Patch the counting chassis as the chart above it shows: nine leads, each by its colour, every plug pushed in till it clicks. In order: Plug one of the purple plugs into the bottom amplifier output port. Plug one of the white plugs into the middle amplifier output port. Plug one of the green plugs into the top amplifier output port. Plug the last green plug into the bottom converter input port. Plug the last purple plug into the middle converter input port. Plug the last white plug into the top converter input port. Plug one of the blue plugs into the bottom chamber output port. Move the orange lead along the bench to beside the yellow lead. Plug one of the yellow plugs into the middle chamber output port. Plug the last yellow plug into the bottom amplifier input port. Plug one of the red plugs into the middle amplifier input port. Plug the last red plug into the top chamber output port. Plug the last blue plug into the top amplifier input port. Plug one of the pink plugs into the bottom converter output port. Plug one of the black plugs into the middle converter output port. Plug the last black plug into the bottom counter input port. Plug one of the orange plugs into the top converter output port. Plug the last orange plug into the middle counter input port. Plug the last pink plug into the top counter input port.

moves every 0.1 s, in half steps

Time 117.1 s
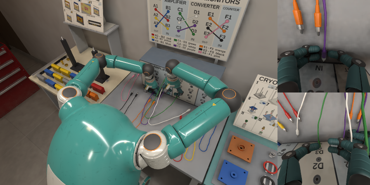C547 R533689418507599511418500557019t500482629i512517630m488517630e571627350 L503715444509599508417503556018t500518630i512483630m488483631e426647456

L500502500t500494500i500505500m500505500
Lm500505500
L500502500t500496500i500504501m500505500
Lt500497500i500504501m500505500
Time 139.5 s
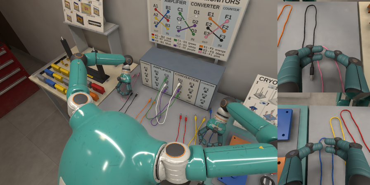C547 R565707342459579454418491557004t500489629i512510631m488510630e597635299 L450708437475578443414509550003t500511629i512490631m488490631e400636445

R496530482 L488530489
R499522493 L495522497
R499514498 L499514498
R500506500
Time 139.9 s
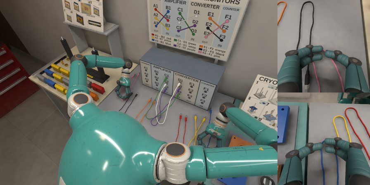C547 R565711339459578454418491557004t500489629i512510631m488510630e597637299 L449713435475578443414509550003t500511629i512490631m488490631e399639445

R500502500
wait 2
L500502500
R499502498
R499504498 L499504498
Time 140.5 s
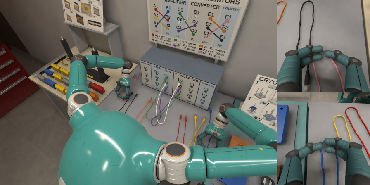C547 R564712339459578454418491557004t500489629i512510631m488510630e597637299 L449713435475578443414509550003t500511629i512490631m488490630e399639445

R499504498
R497504500 L499504498
R498504497498500501500 L499504498498498501500
Lm500499502
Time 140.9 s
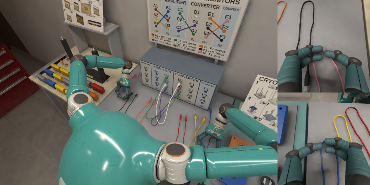C547 R564713339458578454418490557003t500489629i512510631m488509629e597637299 L449714435475578442414510550003t500511629i512490631m488491629e399639445

L496504498
R495502494m500501502 L492504493
R492502486 L488502489m500498503
R489500480 L483500485
